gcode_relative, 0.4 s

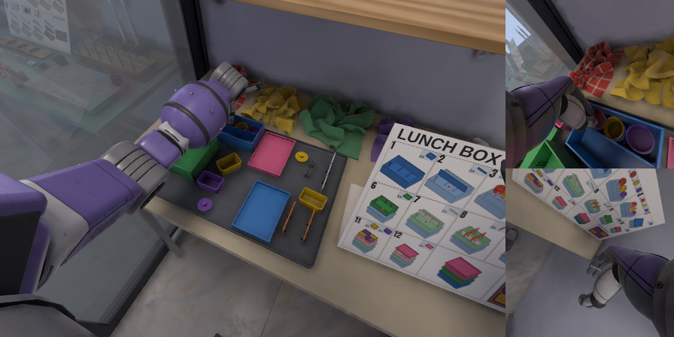R 261 -273 281, -79 -26 -55, 60 -48 -64, 46, tips 15 16 124, 21 78 125, 4 78 125, -12 79 122. L 627 330 50, 3 -4 -100, -66 -75 1, 1, tips 15 -34 125, 16 -56 126, 6 -45 65, -10 -42 58. Base. Head 24 54. Camera 135 30 567, 54 24 -81, 41 -91 0

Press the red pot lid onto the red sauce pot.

T1 G91 G1 X0.0 Y0.0 Z0.0 A0.0 B0.0 C0.0 S46.1
T2 G91 G1 X0.0 Y0.0 Z0.0 A0.0 B0.0 C0.0 S8.3
T2 M100 (thumb) -0.7 13.1 2.1
T2 M100 (index) -1.5 -13.4 2.4
